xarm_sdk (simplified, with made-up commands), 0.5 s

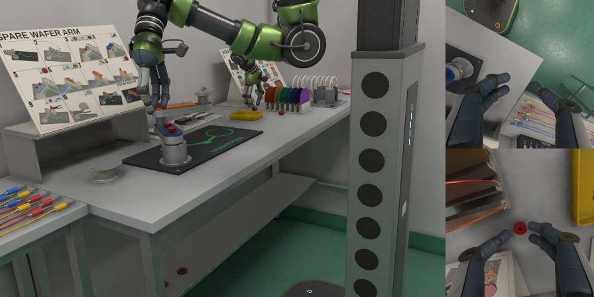R 558 -464 30, 0 0 -100, 18 98 0, 28, tips 0 -23 145, 12 22 146, -12 22 146. L 262 460 230, 0 -1 -100, -37 93 -1, 31, tips 0 25 145, 12 -24 146, -12 -24 146. Base. Camera -381 1113 403, 55 -78 -30, -82 -56 -6
right.set_servo_cartesian([558.0, -464.1, 29.8, 179.8, 0.0, 169.3])
right.set_gripper_position(187)
right.move_thumb(0.0, -23.0, 145.1)
right.move_index(11.5, 21.8, 146.5)
right.move_middle(-11.5, 21.8, 146.2)
left.set_servo_cartesian([262.0, 460.0, 229.6, -179.6, 0.1, -158.5])
left.set_gripper_position(211)
left.move_thumb(0.0, 24.6, 145.5)
left.move_index(11.5, -23.8, 146.4)
left.move_middle(-11.5, -23.9, 146.2)
base.move(0.0, 0.0, 0.0)

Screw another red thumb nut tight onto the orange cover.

right.set_servo_cartesian([558.0, -464.2, 14.3, 179.8, 0.2, 169.4])
right.set_gripper_position(192)
right.move_thumb(0.0, -23.0, 145.2)
right.move_index(11.5, 22.3, 146.6)
right.move_middle(-11.5, 22.2, 146.2)
left.set_servo_cartesian([261.9, 460.1, 229.6, -179.5, 0.1, -158.5])
left.set_gripper_position(209)
left.move_thumb(0.0, 24.8, 145.5)
left.move_index(11.5, -24.2, 146.3)
left.move_middle(-11.5, -24.6, 146.1)
base.move(0.0, -0.1, 0.0)
